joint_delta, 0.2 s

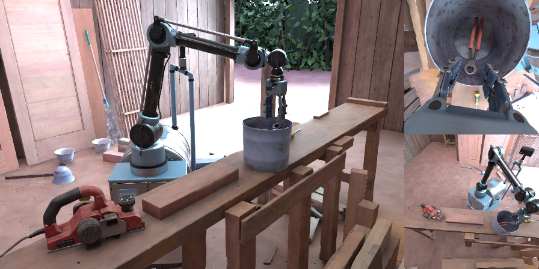R joints -72 13 103 -1 90 120, 463 609 224, 0 0 -100, -75 -66 0, 57. Camera 2013 223 645, -95 3 -31, 4 100 -2

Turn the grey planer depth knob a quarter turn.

R519477455496501461500
